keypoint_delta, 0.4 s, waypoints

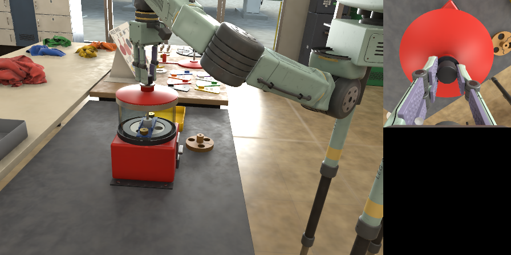R -112 250 882, 0 100 0, 68 0 73, 28. Base. Camera 554, 2 42 91, 100 -6 0

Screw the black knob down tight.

R501499499493500538506501462 B500500500
